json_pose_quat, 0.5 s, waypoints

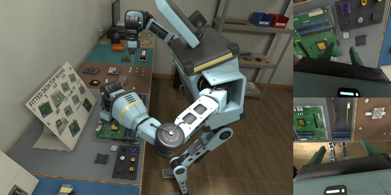R 401 -159 292, 0 0 -100, 0 -100 0, 110. L 511 222 117, -1 1 -100, 59 81 0, 49. Base. Camera 491 896 764, -15 -81 -57, -99 14 7
{"right": {"position": [0.401, -0.159, 0.292], "rotation": [0.001, -1.000, 0.000, 0.000], "gripper": 0.110}, "left": {"position": [0.511, 0.222, 0.117], "rotation": [0.005, -0.312, -0.950, -0.004], "gripper": 0.049}, "base": [0.000, 0.000, 0.000]}

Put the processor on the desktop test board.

{"left": {"position": [0.512, 0.246, 0.041], "rotation": [0.005, -0.158, -0.987, -0.003]}}
